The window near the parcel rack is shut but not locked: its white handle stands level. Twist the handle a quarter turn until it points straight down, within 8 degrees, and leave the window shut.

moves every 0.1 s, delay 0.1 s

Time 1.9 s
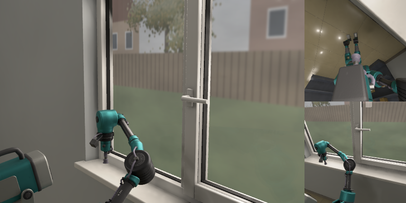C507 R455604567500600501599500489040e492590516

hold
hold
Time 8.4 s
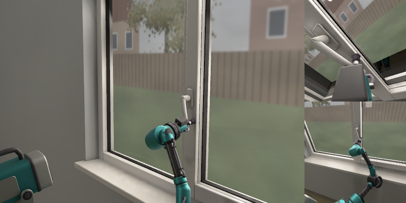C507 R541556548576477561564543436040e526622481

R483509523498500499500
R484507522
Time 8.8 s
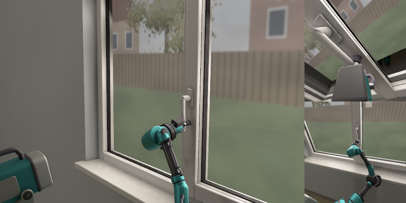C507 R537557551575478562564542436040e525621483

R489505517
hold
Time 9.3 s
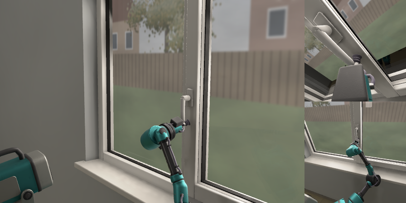C507 R537558552576479562564543436040e525621485

R509503495
R511504487
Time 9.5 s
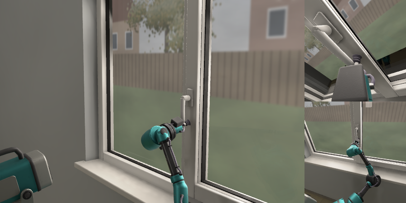C507 R538558551575479562565542436040e525621483

R502504479
R489505474
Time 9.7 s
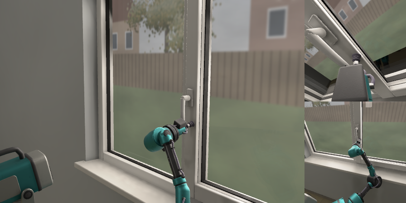C507 R540559548576480562564541435040e526622480

R477507473
R471509472
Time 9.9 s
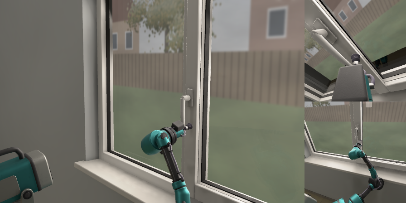C507 R536560542576479562564541435040e527624477

R468509471
R469509471
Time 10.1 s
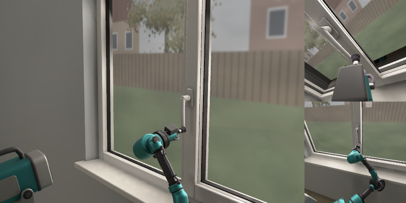C507 R529562536576479562564541435040e527624474

R474508476500500500500
R481507483
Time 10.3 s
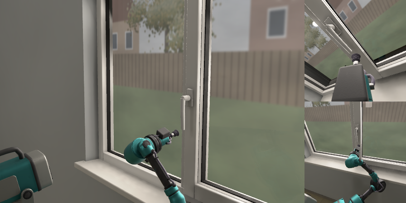C507 R522564530576479562564541435040e527624472

R490504491
hold
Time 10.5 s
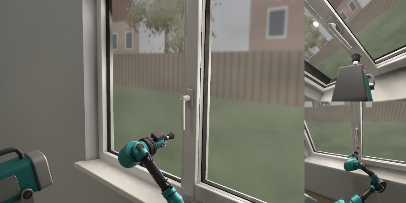C507 R519565526576479562564541435040e527624471

hold
hold
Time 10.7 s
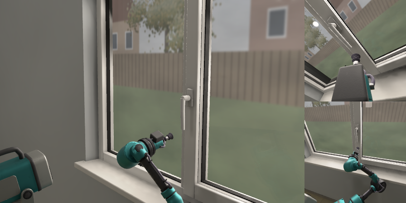C507 R519565526576479562564541435040e527624471

hold
hold
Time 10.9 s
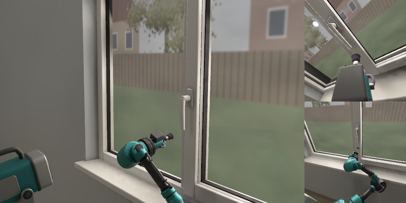C507 R519565526576479562564541435040e527624471

hold
hold
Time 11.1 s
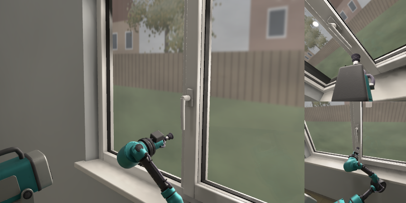C507 R519565526576479562564541435040e527624471

hold
hold
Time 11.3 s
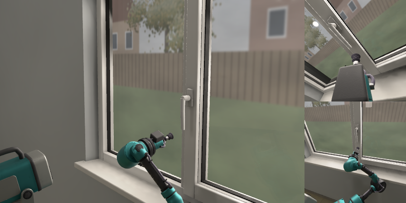C507 R519565526576479562564541435040e527624471

hold
hold
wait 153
done
